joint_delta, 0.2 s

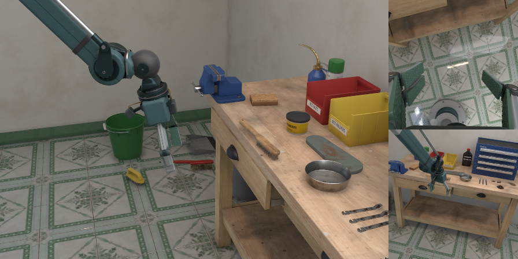R joints -26 31 137 1 78 -5, 786 368 224, 18 11 -98, 50 -87 0, 140. Torso joints 184. Camera 1467 -664 931, -45 77 -45, 87 50 -1

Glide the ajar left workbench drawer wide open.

R469523510508486495495
